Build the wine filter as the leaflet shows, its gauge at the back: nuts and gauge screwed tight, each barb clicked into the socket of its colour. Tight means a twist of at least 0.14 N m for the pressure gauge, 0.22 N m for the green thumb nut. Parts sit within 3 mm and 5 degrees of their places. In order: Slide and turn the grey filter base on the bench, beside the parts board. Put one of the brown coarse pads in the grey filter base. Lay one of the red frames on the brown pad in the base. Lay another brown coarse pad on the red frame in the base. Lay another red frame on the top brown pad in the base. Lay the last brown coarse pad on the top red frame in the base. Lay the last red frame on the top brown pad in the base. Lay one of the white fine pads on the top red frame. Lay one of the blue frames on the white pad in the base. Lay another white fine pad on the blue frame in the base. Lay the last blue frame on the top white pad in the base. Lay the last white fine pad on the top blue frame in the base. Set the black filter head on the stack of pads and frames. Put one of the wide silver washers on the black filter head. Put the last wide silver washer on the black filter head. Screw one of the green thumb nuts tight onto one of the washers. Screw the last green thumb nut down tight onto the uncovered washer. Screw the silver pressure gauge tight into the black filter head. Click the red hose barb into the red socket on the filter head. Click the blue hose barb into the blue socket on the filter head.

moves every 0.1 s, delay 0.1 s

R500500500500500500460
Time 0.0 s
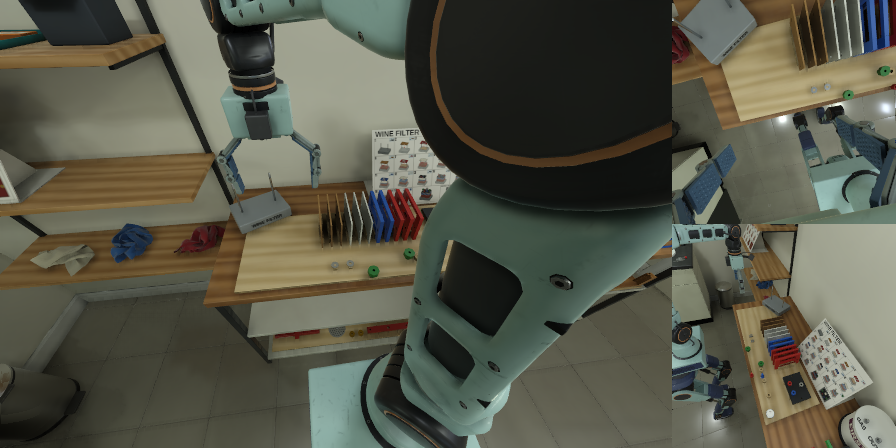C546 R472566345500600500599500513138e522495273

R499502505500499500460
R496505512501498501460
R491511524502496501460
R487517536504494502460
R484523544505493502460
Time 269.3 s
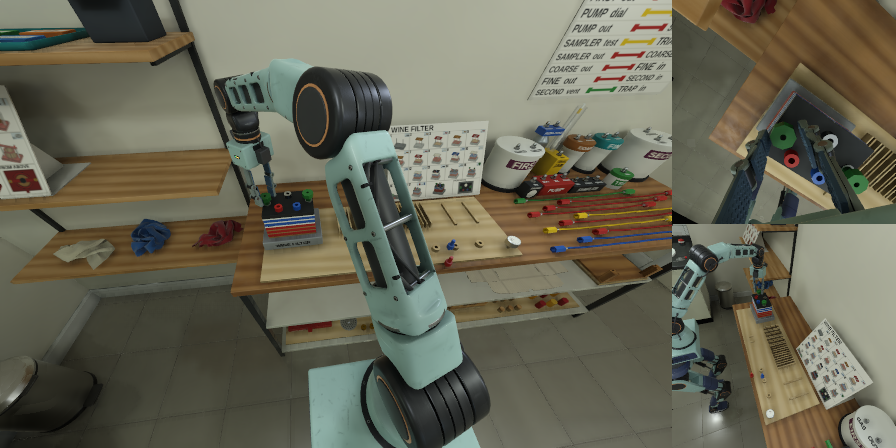C546 R446604386500600500535500594044e504520321

R500500500501448500500
R500500500500448500500
R500500500500448500500
R500500500500449500500
R500500500500448500500e510505509
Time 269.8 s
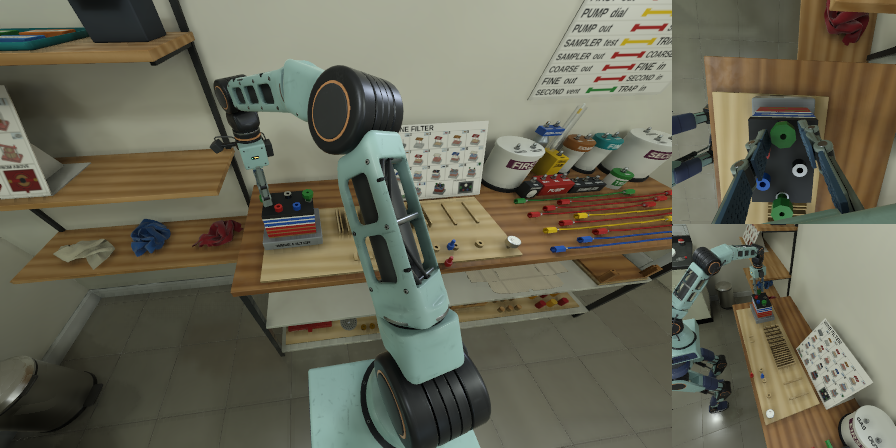C546 R446604386500600500442500581044e508522324

R500500500500448500500
R501500500500449500500
R500500500501448500500
R500500500501448500500
R500500500500452500500
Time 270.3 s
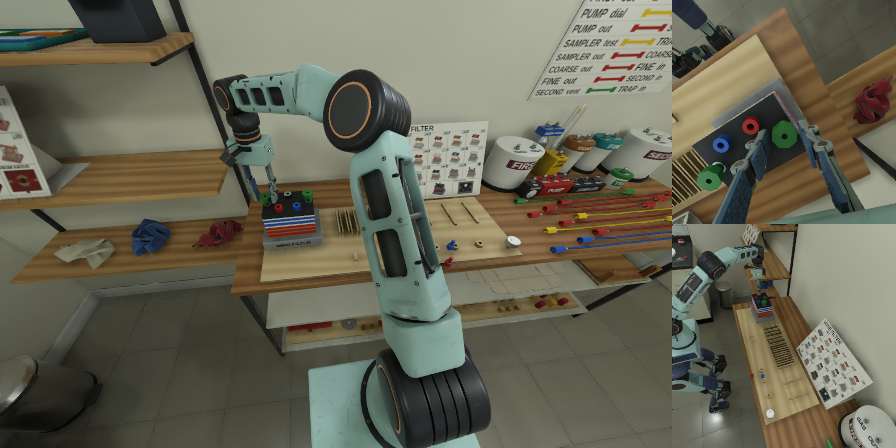C546 R447604386500600501400500497044e512525329

R500500500500470500500
hold
hold
R500500500500500500460
R500500500500500500460
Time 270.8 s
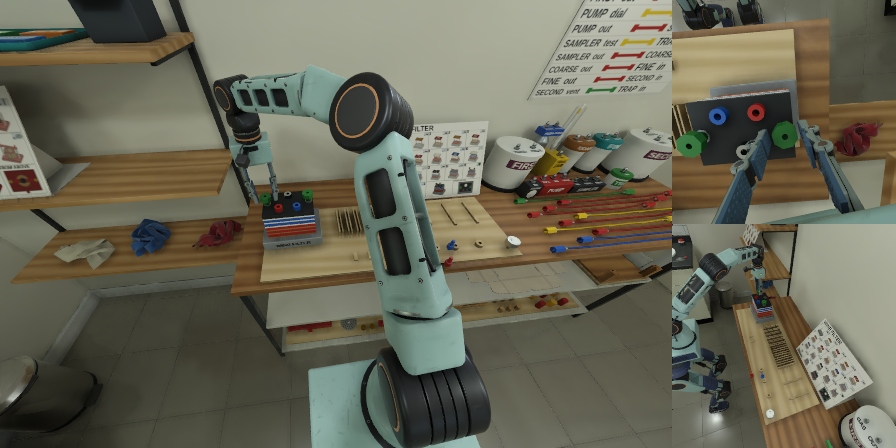C546 R447604386500600501405501470044e513525330

R500500500500500500460
R500500500500500500462
hold
hold
R501500501500504500500
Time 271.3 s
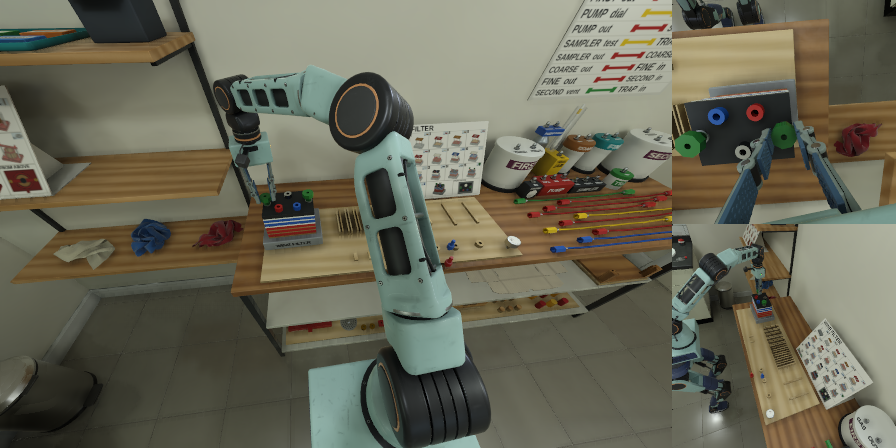C546 R446604386500600501405500470032e514525330

R501500501500523500500
R501500501500544500500
R501500501499553500500
R501500501499554500500
R501500501499555500500
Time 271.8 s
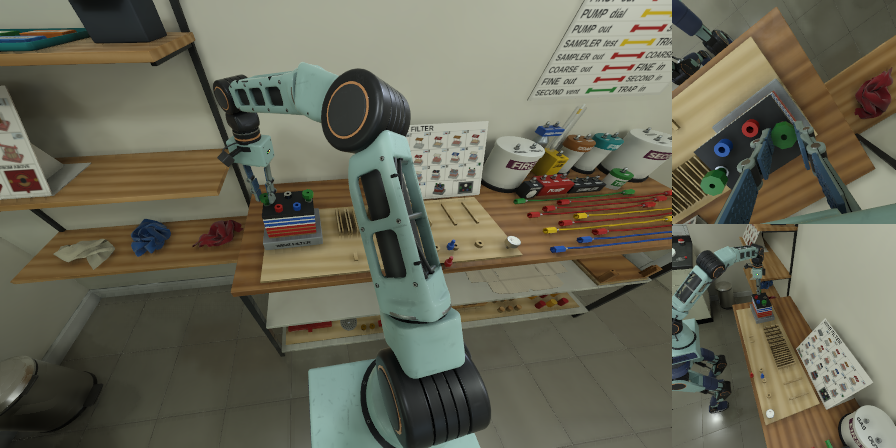C546 R446604386500600501409500542032e510523327

R501500501499555500500
R501500501499555500500
R501501501499555500500
R501501501499555500500e494498495
R501501501499555500500
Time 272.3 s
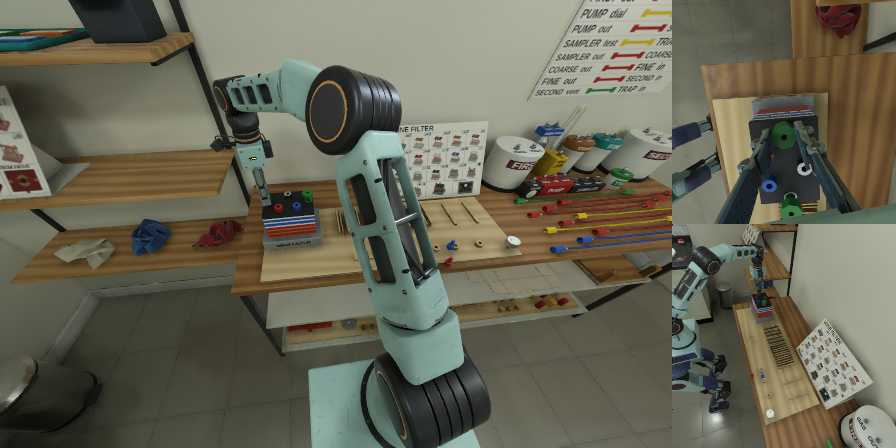C546 R446604387501600501490499599032e506521323

R501501501499554500500
R501501501499554500500
R501501501499555501500
R501501501499556501500
R501501501499555501500
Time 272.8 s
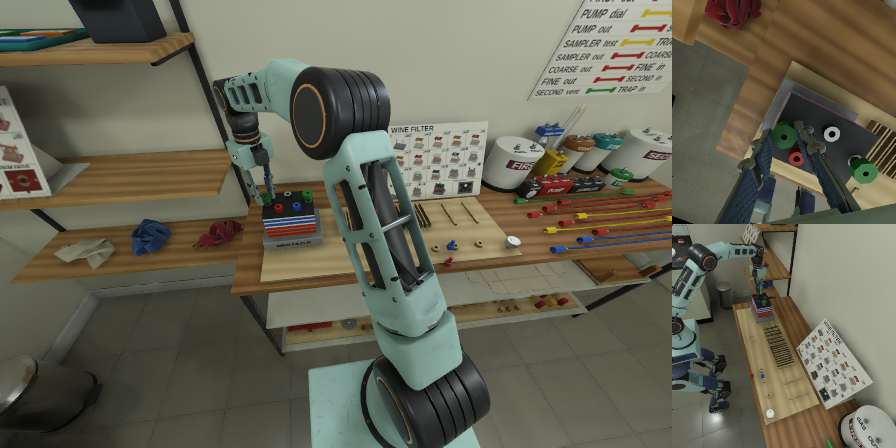C546 R446604386501600501579499561032e501520319

R501501501500555501500
R501501501500555501500
R501501501500555501500
R501501501500554501500
R501502501500554501500
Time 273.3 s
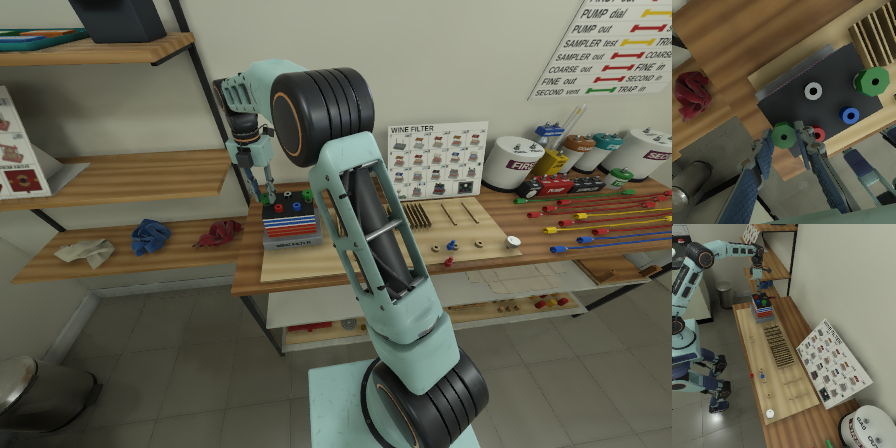C546 R446604386501600501593499464032e496519316

R501502501500555501500
R501502501500555501500
R501502501500555501500
R501502501500551501500
R501502501500532501500
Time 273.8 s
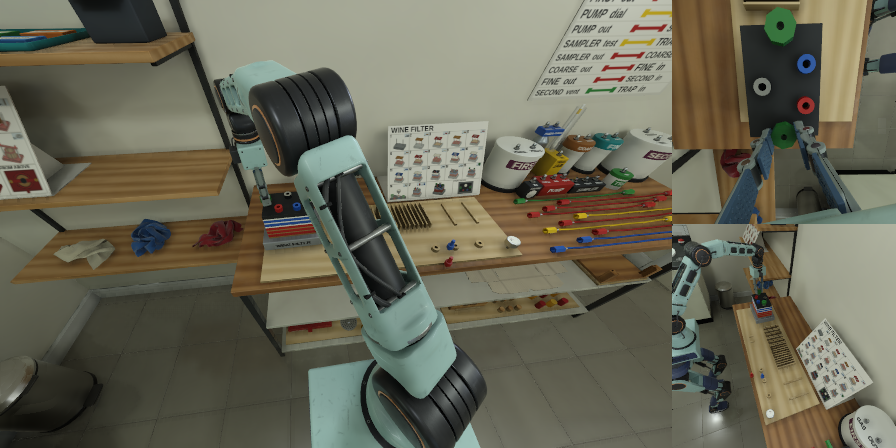C546 R446604386501600500519500402032e492520313

hold
hold
hold
R501502501500516500500
R501502501500529500500
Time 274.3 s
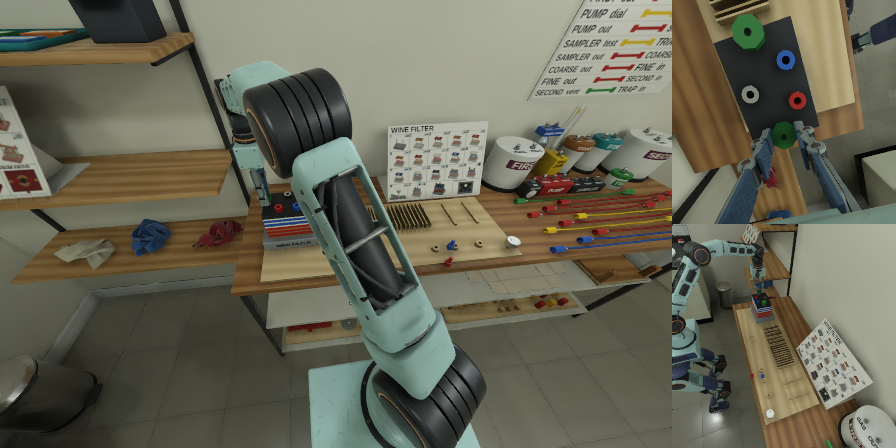C546 R446604386501600500501500400032e491520312

R501502501500522500500
hold
hold
hold
R501502501500516500500
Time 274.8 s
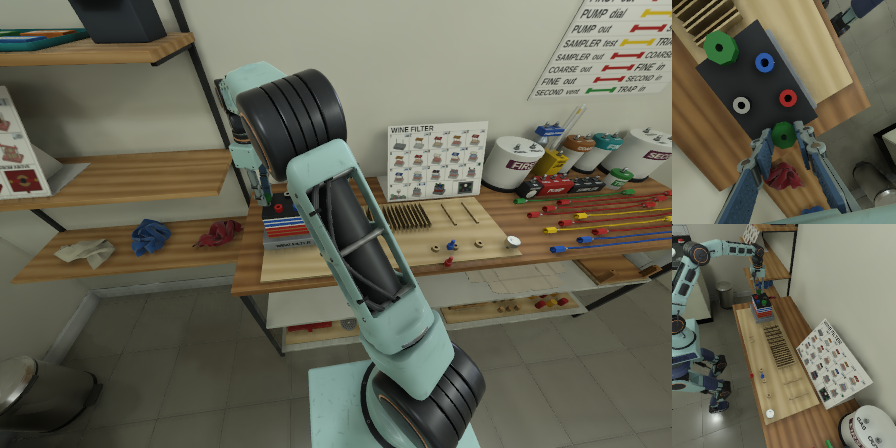C546 R446604386501600500482500402032e490520312

R501502501500529500500
R501502501500524500500
hold
hold
R501501501500503500510
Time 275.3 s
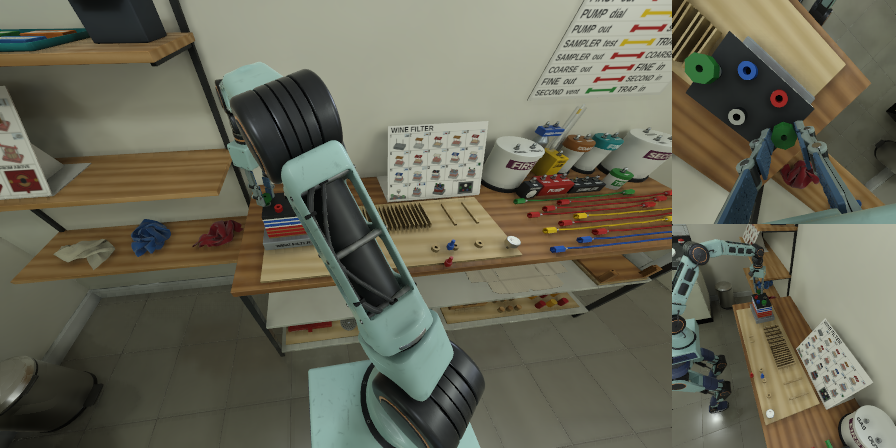C546 R446604386500600500457500410034e489520311

hold
hold
hold
hold
hold
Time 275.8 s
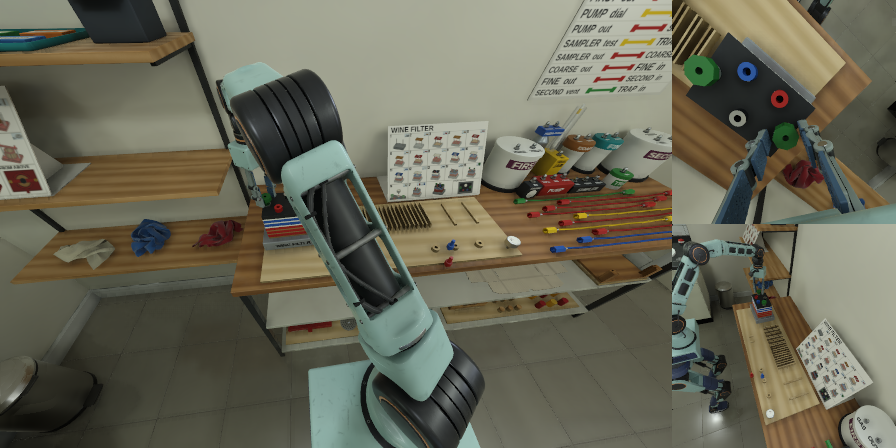C546 R447605387500600500455500411044e489520311

hold
R500495500
R503489500500500500514
R513483499
R525479498
R540481496
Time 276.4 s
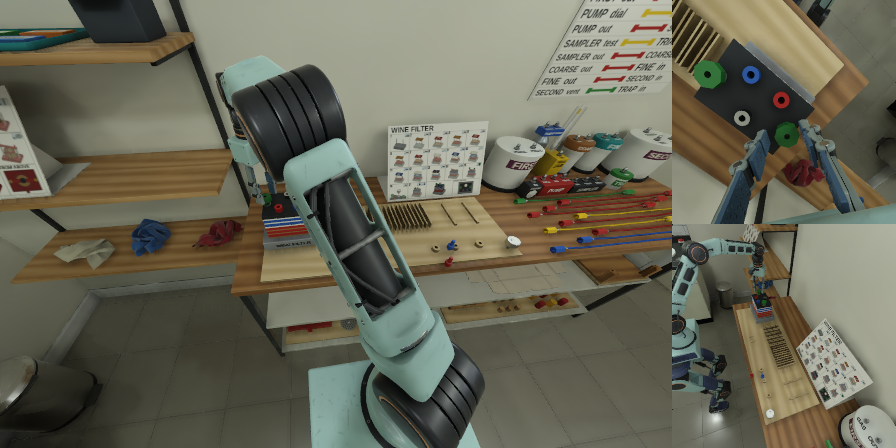C546 R450599386500600500455500411057e492516309

R552486496500499500500
R558493496
R559498495
R560503495
R560507495
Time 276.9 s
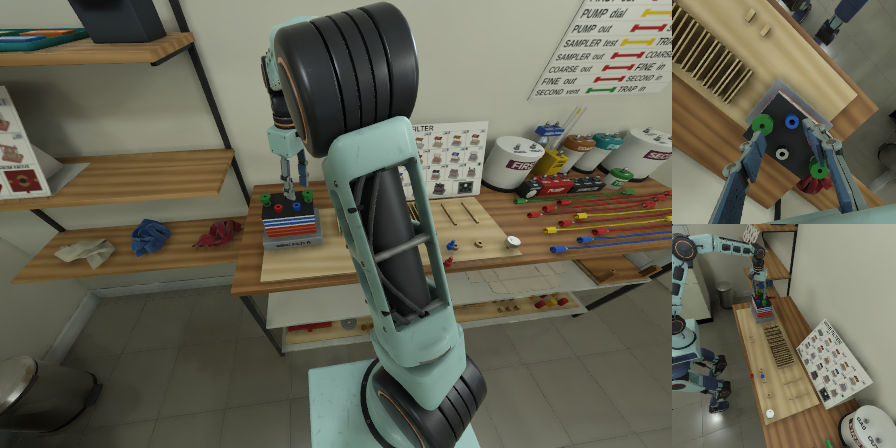C546 R480594384500600501456500410058e507506301

R560510495500499499500
R559510496
R559510496
R560511496
R559511495
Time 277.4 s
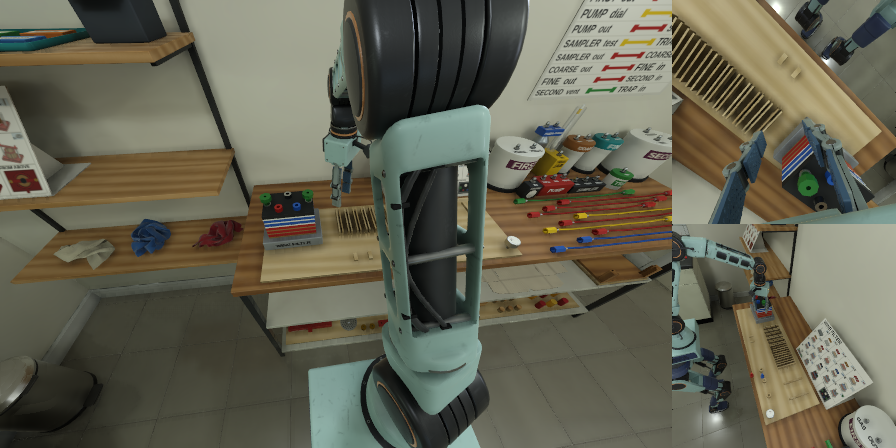C546 R512600381500600501457500410058e518502298

R559510495
R559510495499499499500
R560511495
R560511496
R559511496
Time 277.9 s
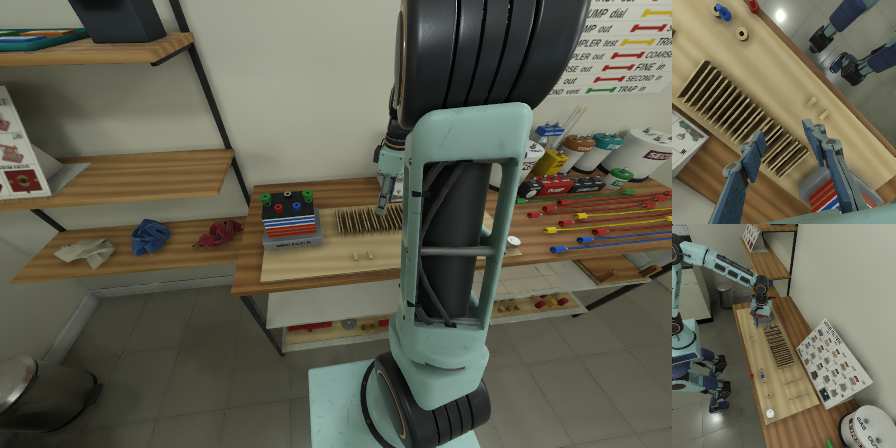C546 R545606379500600499458499409058e526502301

R559511496
R559511495
R560510495501499499500
R560511495
R560511495
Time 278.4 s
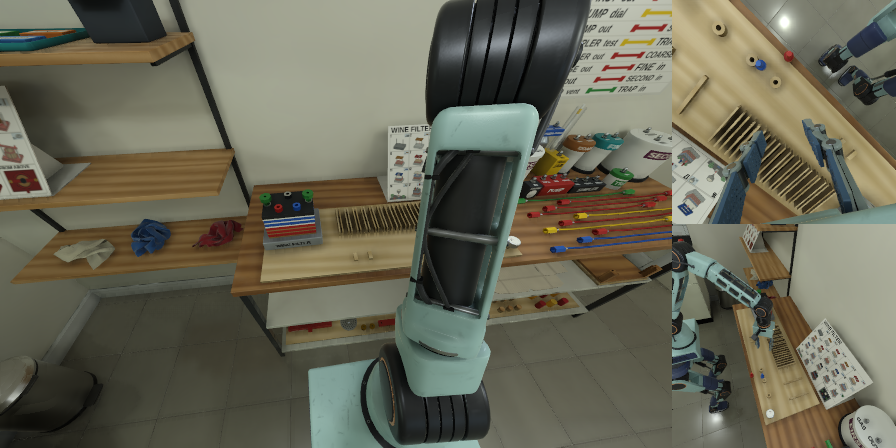C546 R577612376500600500459500409058e536507309

R560511496
R560512496500499499500
R559512495
R559513495
R560513495
